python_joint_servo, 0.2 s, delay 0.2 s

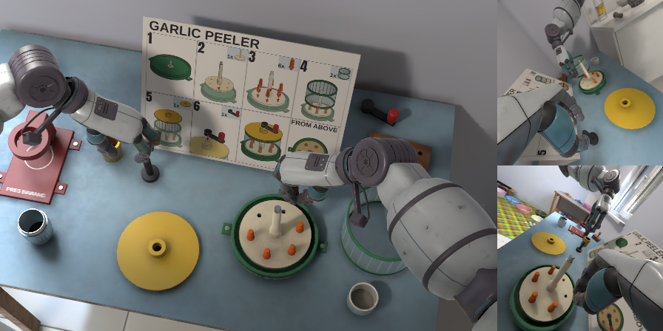R joints 56 64 -65 101 102 -49 -56, 576 -268 106, 0 8 -100, 25 97 7, 0, tips 22 48 152, 30 61 154, 6 69 155. L joints 60 43 -60 104 82 -64 -38, 593 66 155, 0 -1 -100, -7 100 -1, 32, tips 22 -32 153, 30 -84 154, 6 -85 154. Torso joints 544. Camera 33 -260 1387, 42 7 -91, 16 -99 0
right.servo_j([0.982, 1.112, -1.136, 1.770, 1.787, -0.854, -0.982])
right.gripper.move(0.000)
right.move_thumb(0.022, 0.048, 0.152)
right.move_index(0.030, 0.061, 0.154)
right.move_middle(0.006, 0.069, 0.155)
left.servo_j([1.042, 0.747, -1.055, 1.821, 1.435, -1.117, -0.662])
left.gripper.move(0.032)
left.move_thumb(0.022, -0.032, 0.153)
left.move_index(0.030, -0.084, 0.154)
left.move_middle(0.006, -0.085, 0.154)
torso.move(0.544)

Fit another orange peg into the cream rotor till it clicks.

right.servo_j([0.958, 1.076, -1.168, 1.741, 1.814, -0.838, -1.076])
right.move_thumb(0.023, 0.060, 0.148)
right.move_index(0.029, 0.054, 0.151)
right.move_middle(0.006, 0.063, 0.152)
left.servo_j([1.042, 0.749, -1.054, 1.824, 1.434, -1.117, -0.660])
left.move_thumb(0.021, -0.031, 0.153)
